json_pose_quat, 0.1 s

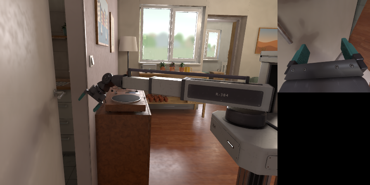R 791 -234 975, 65 18 -74, -70 -22 -68, 94. Base. Camera 457 693 1271, 5 -97 -23, -100 -5 2
{"arm": {"position": [0.791, -0.234, 0.975], "rotation": [0.288, -0.748, 0.556, -0.222], "gripper": 0.094}, "base": [0.000, 0.000, 0.000]}

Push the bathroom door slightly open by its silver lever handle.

{"arm": {"position": [0.788, -0.234, 0.971], "rotation": [0.275, -0.753, 0.560, -0.212]}}
